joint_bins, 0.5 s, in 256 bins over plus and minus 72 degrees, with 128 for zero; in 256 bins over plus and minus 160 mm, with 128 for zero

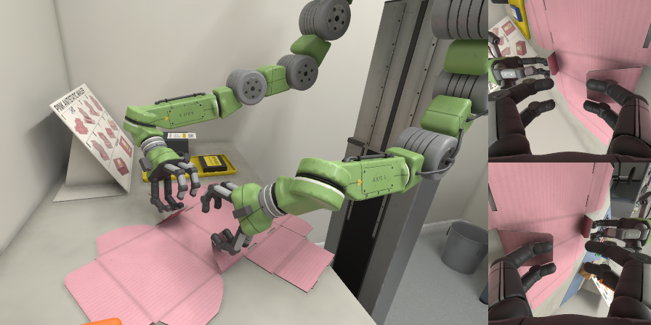R joints 3 27 36 17 91 -122 -81, 563 -37 75, -22 76 -61, -38 51 77, 43, tips 18 -30 131, 18 29 131, -18 29 131, -18 -29 131. L joints 4 -31 58 68 71 -83 -58, 522 55 76, 44 -66 -61, -11 63 -77, 43, tips 18 30 131, 18 -29 131, -18 -29 131, -18 29 131. Torso joints 781. Base. Camera 692 487 410, -44 -81 -39, -89 45 7

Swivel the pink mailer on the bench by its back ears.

123 106 155 147 102 129 142 86 128 129 127 128 128 128 128 128 128 128 128 128 118 122 146 133 96 106 162 88 128 128 127 128 128 128 128 128 128 128 128 128 128 128 128 128
